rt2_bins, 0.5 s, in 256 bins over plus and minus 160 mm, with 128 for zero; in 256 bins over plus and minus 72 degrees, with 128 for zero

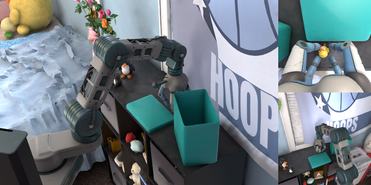R 457 -418 44, 0 0 -100, 100 0 0, 46, tips 0 -33 158, 32 0 158, 0 32 158, -32 0 157. Camera -782 -682 1051, 76 26 -60, 27 -96 -7

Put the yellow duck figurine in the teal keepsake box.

0 128 128 127 128 128 128 196 128 133 129 125 128 129 128 125 129 131 128 129
